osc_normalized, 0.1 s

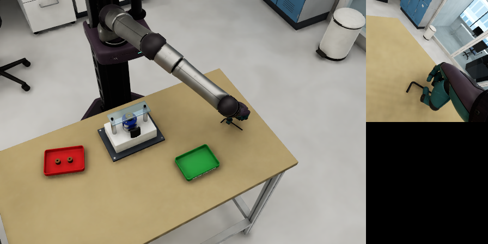R 621 329 25, 0 -1 -100, -39 92 -1, 7, tips 18 31 106, 18 63 108, 6 43 74, -10 40 66, -21 39 60. Base. Camera 1347 -325 1255, -52 29 -80, 43 90 5

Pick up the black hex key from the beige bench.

[0.002, -0.001, -0.042, 0.000, 0.000, 0.000, 0.86, 0.000, 0.000, 0.000, 0.000, 0.000, 0.000, 0.000, 0.000, 0.000, 0.000, 0.000, 0.000, 0.000, 0.000, 0.000, 0.000, 0.000, 0.000]
